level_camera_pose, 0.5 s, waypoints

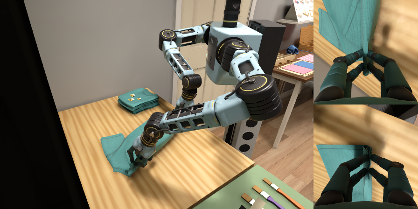R 128 585 870, -14 99 10, 79 17 -58, 1, tips 19 0 129, 19 17 130, -19 14 130, -19 -2 130. L -76 585 589, -34 91 25, 74 42 -53, 0, tips 18 7 131, 19 -10 131, -19 -7 132, -19 9 132. Base. Camera 651, 0 50 87, 100 0 0
R532646468486599510579517442001t500500500i500500500m500500500r500500500 L481646397466591525574542447000t500500500i500500500m500500500r500500500 B500500500

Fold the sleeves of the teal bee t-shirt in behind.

R539654462487599509579516442000t500521486i500465480m500468480r500531476 L488654392465590525573543447000t500476485i500536475m500536473r500464474
